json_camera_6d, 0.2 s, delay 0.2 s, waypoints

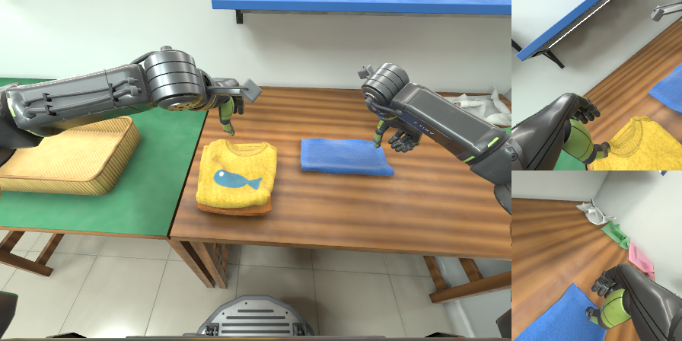R 362 -78 609, 2 60 80, 99 -14 7, 28, tips 15 25 124, 21 68 125, 4 68 126, -13 69 122, -28 71 109. L -49 -119 513, 13 47 87, -22 87 -44, 49, tips 15 -15 124, 21 -79 126, 4 -80 125, -12 -80 122, -28 -82 109. Base. Head 0 52. Camera 486, 0 -62 -78
{"right": {"position": [0.362, -0.078, 0.609], "rotation": [-0.151, -0.787, 0.598, 0.988, -0.135, 0.071], "gripper": 0.028, "thumb": [0.015, 0.025, 0.124], "index": [0.021, 0.068, 0.125], "middle": [0.004, 0.068, 0.126], "ring": [-0.013, 0.069, 0.122], "little": [-0.028, 0.071, 0.109]}, "left": {"position": [-0.049, -0.119, 0.513], "rotation": [0.968, 0.135, -0.213, -0.218, 0.872, -0.438], "gripper": 0.049, "thumb": [0.015, -0.015, 0.124], "index": [0.021, -0.079, 0.126], "middle": [0.004, -0.080, 0.125], "ring": [-0.012, -0.080, 0.122], "little": [-0.028, -0.082, 0.109]}, "base": [0.000, 0.000, 0.000], "head": [-0.001, 0.899]}

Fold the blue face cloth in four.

{"right": {"position": [0.358, -0.061, 0.615], "rotation": [0.032, -0.786, 0.617, 0.999, 0.025, -0.021], "gripper": 0.028, "thumb": [0.015, 0.025, 0.124], "index": [0.021, 0.069, 0.125], "middle": [0.004, 0.068, 0.126], "ring": [-0.013, 0.070, 0.122], "little": [-0.028, 0.071, 0.109]}, "left": {"position": [-0.094, -0.108, 0.500], "rotation": [0.968, 0.138, -0.209, -0.220, 0.866, -0.449], "gripper": 0.049, "thumb": [0.015, -0.015, 0.124], "index": [0.021, -0.079, 0.125], "middle": [0.004, -0.079, 0.125], "ring": [-0.012, -0.080, 0.122], "little": [-0.028, -0.082, 0.109]}, "base": [-0.001, 0.001, 0.000], "head": [0.001, 0.899]}
